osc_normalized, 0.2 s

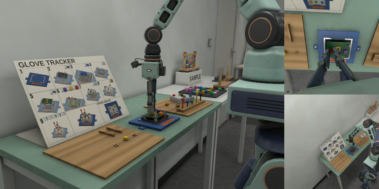R 427 15 892, 0 0 -100, 29 -96 0, 14. Base. Camera -53 812 1147, 54 -82 -22, -83 -55 1

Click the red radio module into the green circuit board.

[0.001, -0.002, -0.023, 0.000, 0.000, 0.000, 0.90, 0.000, 0.000, 0.000]
